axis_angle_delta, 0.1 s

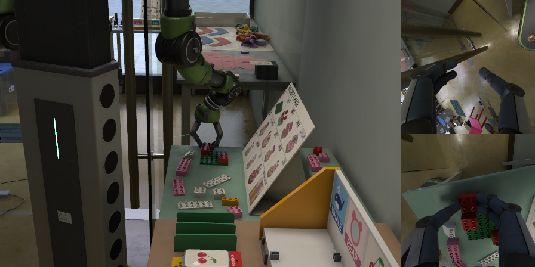R 361 -201 784, 0 0 -100, 30 -96 0, 26, tips 0 -21 144, 12 22 146, -12 22 146. L 336 167 953, 52 -11 -85, -83 17 -53, 41, tips 0 29 145, 12 -28 147, -12 -28 147. Base. Camera -1048 -775 1436, 85 36 -37, 40 -92 2

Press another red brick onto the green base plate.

right gripper: 1.0; thumb: 0.0 3.2 -1.7; index: 0.0 -2.7 -1.2; middle: 0.0 -2.7 -1.2
left position: 0.0 0.0 0.0; rotation: 0.24 -0.97 0.02 0.1; gripper: 4.1; thumb: 0.0 0.0 0.0; index: 0.0 -0.1 0.0; middle: 0.0 -0.1 0.0
